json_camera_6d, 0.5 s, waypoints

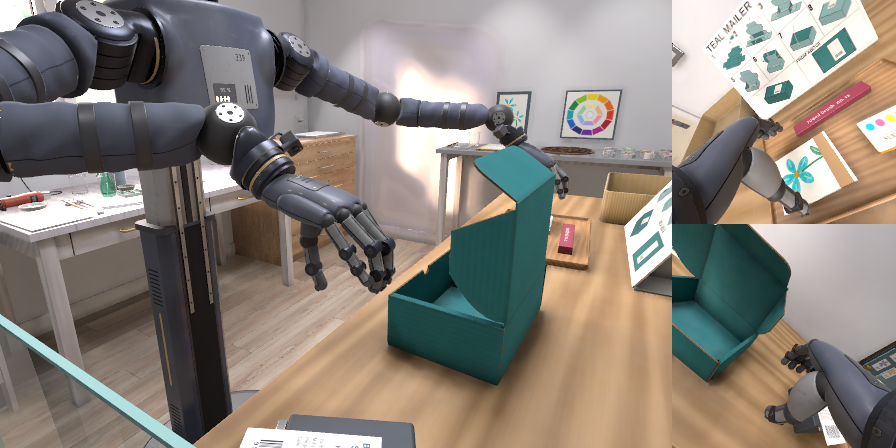R 16 62 481, 25 95 17, 86 -13 -49, 67, tips 15 6 125, 21 88 126, 4 88 125, -12 88 122, -27 90 109. L 528 -80 1093, 5 96 28, -88 -9 47, 96, tips 15 15 122, 21 -108 123, 4 -109 124, -12 -110 120, -28 -107 100. Base. Camera 1195, -2 -96 -29
{"right": {"position": [0.016, 0.062, 0.481], "rotation": [0.445, -0.270, 0.854, 0.861, -0.133, -0.491], "gripper": 0.067, "thumb": [0.015, 0.006, 0.125], "index": [0.021, 0.088, 0.126], "middle": [0.004, 0.088, 0.125], "ring": [-0.012, 0.088, 0.122], "little": [-0.027, 0.090, 0.109]}, "left": {"position": [0.528, -0.080, 1.093], "rotation": [-0.481, 0.265, -0.836, -0.875, -0.092, 0.475], "gripper": 0.096, "thumb": [0.015, 0.015, 0.122], "index": [0.021, -0.108, 0.123], "middle": [0.004, -0.109, 0.124], "ring": [-0.012, -0.110, 0.120], "little": [-0.028, -0.107, 0.100]}, "base": [0.000, 0.000, 0.000]}

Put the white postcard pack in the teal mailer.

{"right": {"position": [0.016, 0.062, 0.481], "rotation": [0.445, -0.271, 0.854, 0.861, -0.133, -0.491], "gripper": 0.067, "thumb": [0.015, 0.005, 0.124], "index": [0.021, 0.087, 0.126], "middle": [0.004, 0.087, 0.125], "ring": [-0.012, 0.089, 0.122], "little": [-0.027, 0.091, 0.109]}, "left": {"position": [0.527, -0.005, 1.111], "rotation": [-0.481, 0.264, -0.836, -0.875, -0.092, 0.475], "gripper": 0.096, "thumb": [0.015, 0.016, 0.122], "index": [0.021, -0.108, 0.123], "middle": [0.004, -0.110, 0.124], "ring": [-0.013, -0.110, 0.120], "little": [-0.028, -0.107, 0.100]}, "base": [0.000, 0.000, 0.000]}
